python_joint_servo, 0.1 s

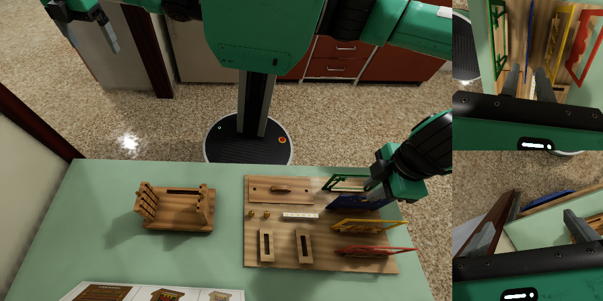R joints 141 83 -106 130 -62 111 -128, 345 -386 337, 0 0 -100, 0 100 0, 110. L joints 100 70 -97 117 94 -90 -36, 495 360 165, 0 -1 -100, 99 12 0, 26. Torso joints 550. Base. Camera 768 82 656, -51 -15 -85, -25 97 -2
right.servo_j([2.463, 1.443, -1.856, 2.272, -1.079, 1.946, -2.234])
right.gripper.move(0.110)
left.servo_j([1.738, 1.217, -1.701, 2.039, 1.640, -1.564, -0.633])
left.gripper.move(0.026)
torso.move(0.550)
base.move(0.000, 0.000, 0.000)

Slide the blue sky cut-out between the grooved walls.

right.servo_j([2.462, 1.443, -1.857, 2.271, -1.080, 1.945, -2.235])
left.servo_j([1.725, 1.294, -1.698, 2.036, 1.620, -1.576, -0.626])
